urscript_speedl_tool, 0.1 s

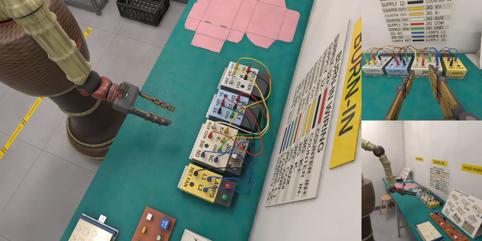R -83 751 341, 89 38 -26, -28 1 -96, 41. Base. Camera 895, -4 92 39, 100 5 0

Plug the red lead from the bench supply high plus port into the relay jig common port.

speedl(in_tool([-0.016, -0.004, -0.050, 0.01, -0.21, 0.00]), a=5)
rq_move(121)
set_base([0.000, 0.000, 0.00])
